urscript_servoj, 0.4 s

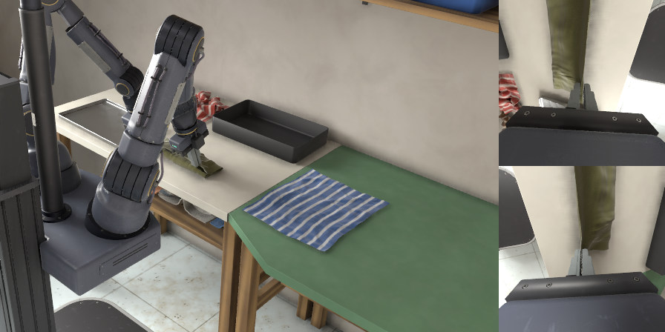R joints -29 21 -5 129 -53 30 -22, 387 -107 59, 33 0 -94, 94 0 33, 2. L joints -28 23 0 128 -56 33 -17, 388 93 60, 34 0 -94, -94 0 -34, 7. Torso joints 417. Base. Camera -753 -1172 919, 70 53 -49, 63 -77 7
servoj([-0.5118, 0.3653, -0.0895, 2.2554, -0.9316, 0.5238, -0.3817]) # right
rq_move(250) # right
servoj([-0.4823, 0.3946, -0.0008, 2.2344, -0.9760, 0.5700, -0.2965]) # left
rq_move(239) # left
set_torso([0.417])
set_base([0.000, 0.000, 0.0000])

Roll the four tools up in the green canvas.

servoj([-0.5362, 0.3594, -0.1009, 2.2764, -0.9635, 0.5201, -0.3374]) # right
rq_move(244) # right
servoj([-0.4865, 0.3804, -0.0007, 2.2543, -0.9793, 0.5609, -0.2846]) # left
set_base([0.000, 0.000, -0.0001])
